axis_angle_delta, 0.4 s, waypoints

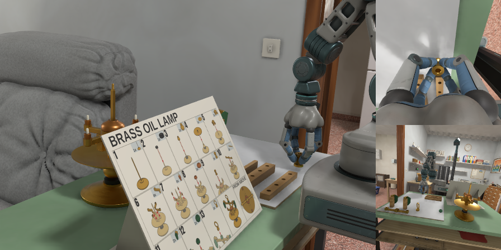R 301 -229 53, 0 -1 -100, -71 71 0, 14, tips 0 -17 157, 16 0 157, 0 16 157, -18 0 157. Base. Camera -136 1074 498, 52 -81 -26, -84 -55 4

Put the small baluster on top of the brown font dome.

position: 4.7 3.4 5.9; rotation: 0.52 0.02 -0.85 0.3; gripper: 0.0; thumb: 0.0 1.0 -0.5; index: -1.7 0.0 -1.0; middle: 0.0 -1.7 -1.0; ring: 1.6 0.0 -0.8
